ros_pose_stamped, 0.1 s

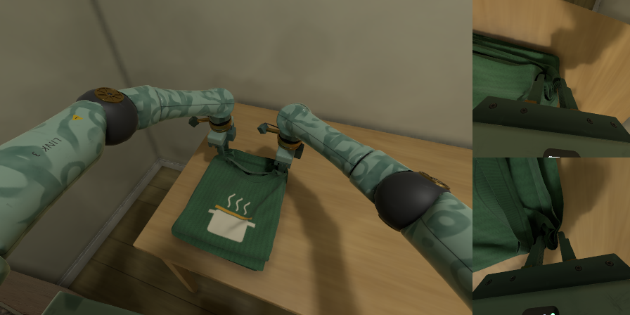R 592 -43 876, 9 -1 -100, 98 -15 9, 28. L 622 165 878, 9 -1 -100, 99 -13 9, 28. Base. Head 12 48. Camera 133 16 1405, 66 14 -74, 21 -98 0
right_pose: {position: {x: 0.5924, y: -0.0429, z: 0.8759}, orientation: {x: 0.756, y: 0.652, z: 0.031, w: 0.034}}
right_gripper: {position: 0.0281}
left_pose: {position: {x: 0.6220, y: 0.1654, z: 0.8780}, orientation: {x: 0.751, y: 0.658, z: 0.033, w: 0.033}}
left_gripper: {position: 0.0279}
base: {forward: 0.0000, left: 0.0000, turn_left: 0.000}
head: {pan: 0.208, tilt: 0.836}

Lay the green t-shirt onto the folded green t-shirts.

right_pose: {position: {x: 0.6065, y: -0.0447, z: 0.8771}, orientation: {x: 0.751, y: 0.653, z: 0.064, w: 0.072}}
left_pose: {position: {x: 0.6361, y: 0.1638, z: 0.8792}, orientation: {x: 0.748, y: 0.656, z: 0.064, w: 0.075}}
base: {forward: 0.0000, left: -0.0001, turn_left: 0.000}
head: {pan: 0.211, tilt: 0.836}
